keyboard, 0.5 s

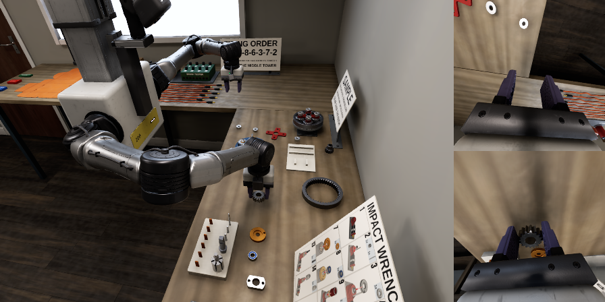R 54 671 636, 0 100 0, 99 0 -17, 43. L -12 548 1193, 0 100 0, -98 0 22, 47. Base. Camera 727, -5 61 79, 100 8 0

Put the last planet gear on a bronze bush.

R> d1 r57 w111 e1 x11
